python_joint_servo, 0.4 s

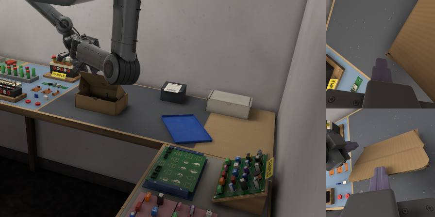R joints -17 9 -56 111 47 -44 11, 330 18 216, 64 21 -74, -1 -96 -28, 0. L joints 63 33 -117 92 -24 -41 59, 465 141 131, 43 -9 -90, -87 -30 -39, 0. Torso joints 773. Base. Camera -976 -685 736, 87 25 -42, 31 -95 9
right.servo_j([-0.290, 0.158, -0.972, 1.933, 0.817, -0.776, 0.197])
right.gripper.move(0.000)
left.servo_j([1.098, 0.568, -2.034, 1.610, -0.425, -0.709, 1.034])
left.gripper.move(0.000)
torso.move(0.773)
base.move(0.000, 0.000, 0.000)

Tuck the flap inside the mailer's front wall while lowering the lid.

right.servo_j([-0.290, 0.159, -0.970, 1.929, 0.810, -0.774, 0.204])
left.servo_j([1.111, 0.223, -1.995, 1.267, -0.734, -0.571, 0.962])
torso.move(0.774)
